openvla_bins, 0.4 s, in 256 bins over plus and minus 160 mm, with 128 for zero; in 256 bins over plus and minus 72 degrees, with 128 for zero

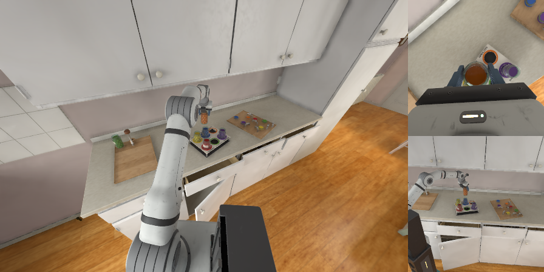R 3 -161 976, 4 42 91, 99 7 -8, 55. Base. Head -87 41. Camera 742, 0 -76 -66

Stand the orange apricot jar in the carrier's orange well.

175 121 156 128 137 136 105 128 128 128 128 128
